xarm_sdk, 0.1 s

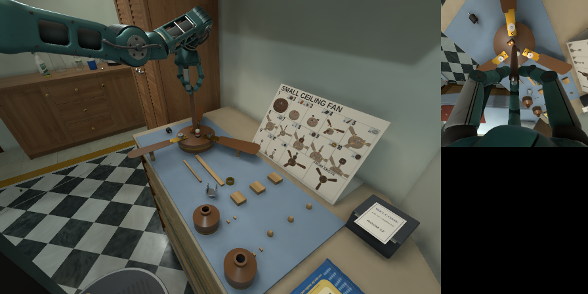R 611 243 276, 0 0 -100, 39 -92 0, 16, tips 0 -17 152, 14 8 152, -14 8 153. Base. Camera 277 -506 566, 43 69 -58, 84 -54 -2
arm.set_servo_cartesian([610.6, 242.9, 276.1, 179.8, -0.1, 23.0])
arm.set_gripper_position(94)
arm.move_thumb(0.0, -16.7, 152.4)
arm.move_index(13.9, 8.0, 152.2)
arm.move_middle(-14.3, 8.3, 152.7)
base.move(0.0, 0.0, 0.0)

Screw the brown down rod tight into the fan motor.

arm.set_servo_cartesian([610.7, 243.0, 274.3, 179.8, -0.1, 3.3])
arm.set_gripper_position(0)
arm.move_thumb(0.0, -0.4, 143.2)
arm.move_index(-7.3, -4.6, 137.7)
arm.move_middle(7.8, -4.3, 137.6)
